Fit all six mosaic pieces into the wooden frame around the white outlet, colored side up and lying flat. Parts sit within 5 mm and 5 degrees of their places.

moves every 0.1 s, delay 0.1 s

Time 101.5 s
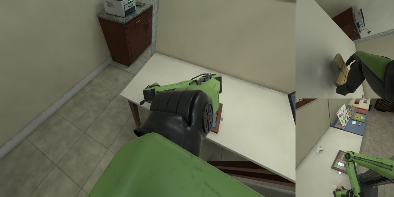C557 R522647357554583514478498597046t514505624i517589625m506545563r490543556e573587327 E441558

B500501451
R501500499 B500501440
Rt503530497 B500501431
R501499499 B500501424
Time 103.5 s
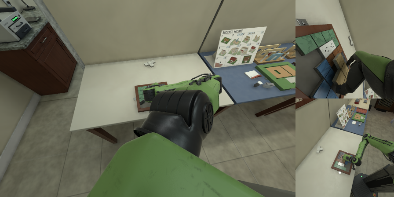C557 R523647357554583514479498598047t516505624i514588625m506545563r490543556e574587326 E441558

hold
hold
R504497499501501499500
R509494499503502499500
R515492499504502498500
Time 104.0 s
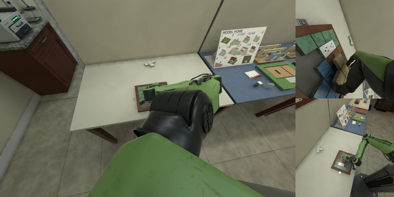C557 R523646357555582514479497598047t516505624i514588625m506545563r490543556e574587327 E441558

R516493499504502498500
R512501499t499531496i504469496
R505510500498501500500
R501512501497501500500
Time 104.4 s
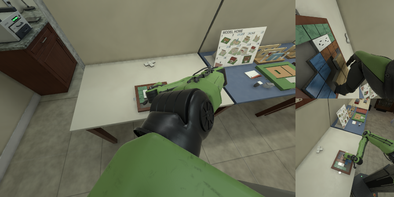C557 R529645357557581517481493598047t515505624i515589625m506545563r490543556e575579330 E441558

R499509501497500500500
R499505500
R499503499
R499502499
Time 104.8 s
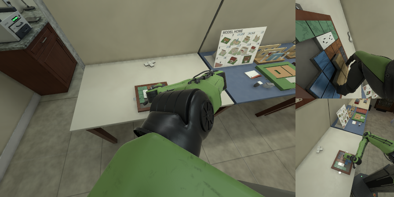C557 R529649358557581514482496598046t514505624i517589625m506545563r490543556e576583327 E441558

Rt503531497i501469496
R500500500500500500500
hold
hold
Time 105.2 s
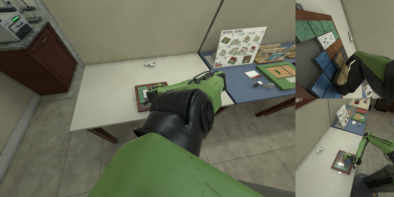C557 R529649357557581513482497598047t514505624i516589625m506545563r490543556e576583327 E441558

hold
R500499499
hold
R500499499
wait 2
R500500500500502500500
R499502500500504501500t503531496i501469496
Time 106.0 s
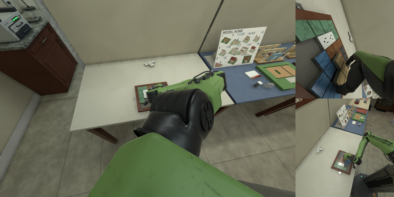C557 R529649357557581513482497598047t515505625i516589625m506545563r490543556e576583327 E441558

R499503500500504501500
R500502500t502524498i501476498
Rt499508500i501492500
Rt498499500i501501500
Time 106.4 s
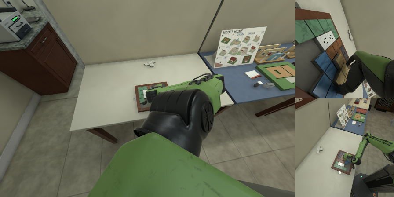C557 R529650357557582511486497599047t516505625i515589625m506545563r490543556e576586326 E441558

Rt499498500i501502500
Rt499497500i500503500
Rt500496500i500504500m500500502r500499502
Rm500499506r500499505
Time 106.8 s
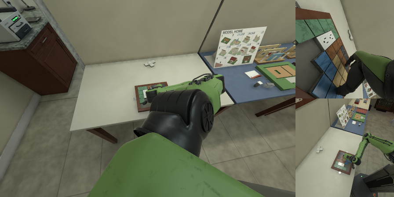C557 R529650357557582511486497599051t515502624i516591625m506545563r490543556e576586326 E441558

Rr500497506
Rm500500506r500498506
Ri499500500m500500506r500499505
hold
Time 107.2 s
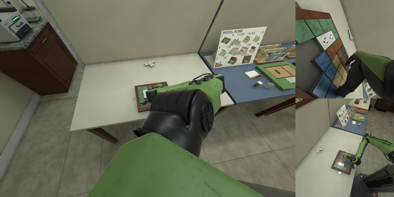C557 R529650357557582511486497599055t515499624i516594625m506544569r490540562e576586326 E441558

Rr500500502
Rm500500501
R499499501
R495493508502498500500
R489487517504497499500
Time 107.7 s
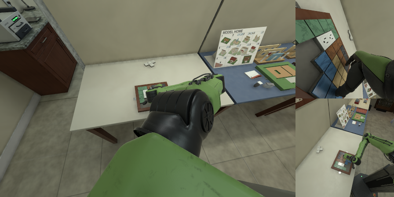C557 R529650358557582511486497599055t515499624i515594625m506544574r490540566e576586326 E441558

R481486533505495499500
R475488546505494500500t500496500i500504500
R475490555505493500500
R477491558504493499500t500497500
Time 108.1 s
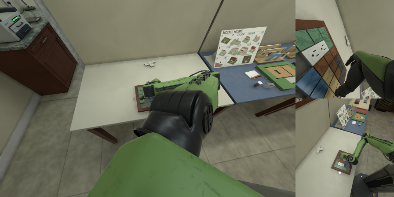C557 R522645370556580519480491598057t515498624i515596625m506544574r490540566e571586331 E441558

R481491560503493498500
R484492560503493498500
R487494562502493498500
R489496562501493498500
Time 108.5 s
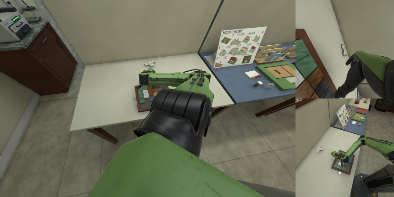C557 R514642394556578527471488595061t515495624i515598625m506544574r490540566e563589335 E441558

R492498563500493497500
R494500562499492497500
R494502559498491497500
R494505555498490496500
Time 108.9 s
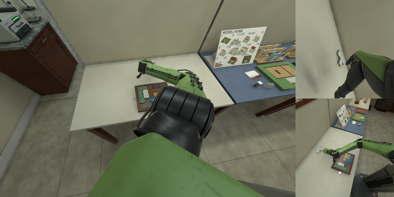C557 R510641420557576532462490592061t515495624i515598625m506544574r490540566e551595338 E441558

R492508548498489496500
R491511540498488497500
R490513528498490497500
R492512518498492497500
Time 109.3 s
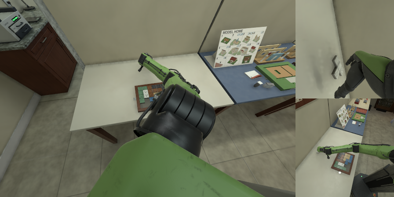C557 R506645440556575537449496586061t515495624i515598625m506544574r490540566e534597342 E441558

R495508508499495498500
R498503502
hold
hold
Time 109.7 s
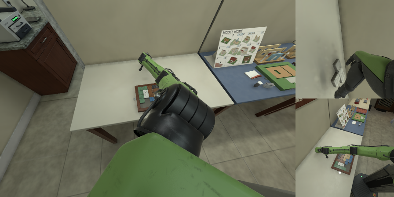C557 R504648445555574539442500582061t515495624i515598625m506544574r490540566e526597343 E441558

B501500499
B509500493
B523500481
B535499466
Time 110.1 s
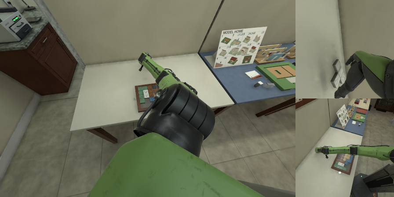C557 R503648445554574540442499582061t515495624i515598625m506544574r490540566e524597345 E440558

R498502502 B537498457
R500502502500500500500 B527498465
hold
R504497497
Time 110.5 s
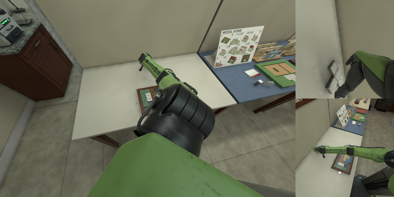C557 R505648444555574539442500582061t515495624i515598625m506544574r490540566e528597342 E441558

R502496496
hold
hold
hold
